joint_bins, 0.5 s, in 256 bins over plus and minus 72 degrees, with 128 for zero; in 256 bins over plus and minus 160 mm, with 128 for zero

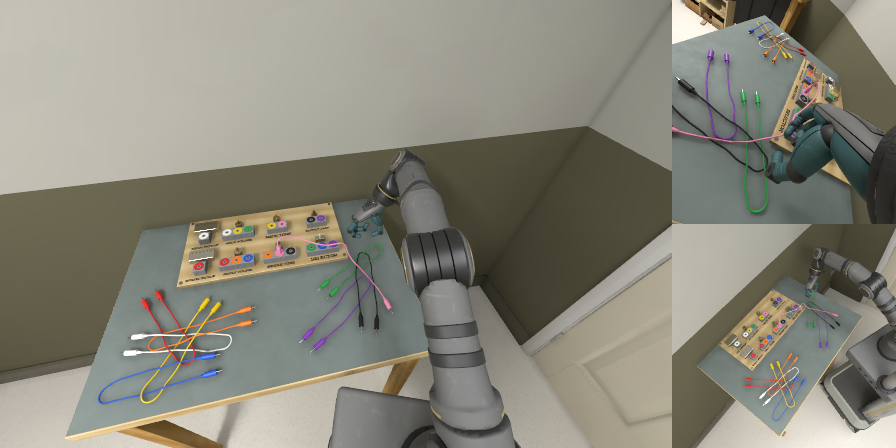R joints -20 52 -21 56 46 90 -100, 524 161 99, -14 -13 -98, -20 97 -10, 15, tips 14 20 90, 14 59 91, 5 36 62. Torso joints 541. Base. Camera 21 171 655, 69 10 -71, 15 -99 0

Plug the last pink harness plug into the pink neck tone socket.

133 134 125 125 133 135 119 51 128 128 128 128 128 128 128 128 128 128 128 128 128
